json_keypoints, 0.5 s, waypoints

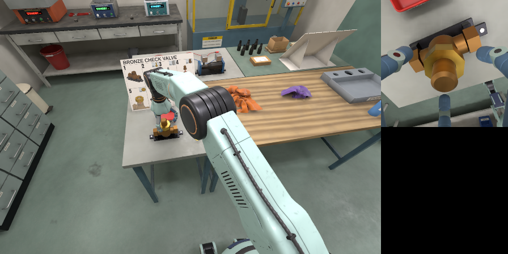R 600 277 913, -1 0 -100, -75 -66 1, 88, tips 0 -52 147, 45 26 146, -45 26 146. Camera 47 202 1534, 63 -7 -77, -11 -99 0
{"arm": {"points": [601.4, 277.9, 1033.3, 640.9, 313.0, 912.8, 559.5, 241.6, 913.9], "thumb": [0.0, -51.9, 146.7], "index": [45.2, 26.3, 146.4], "middle": [-45.2, 26.2, 146.4]}}

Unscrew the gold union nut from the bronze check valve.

{"arm": {"points": [601.5, 278.8, 1011.1, 626.4, 301.2, 890.7, 574.4, 255.5, 891.4], "thumb": [0.0, -33.7, 146.7], "index": [26.2, 15.2, 146.5], "middle": [-26.2, 15.1, 146.5]}}
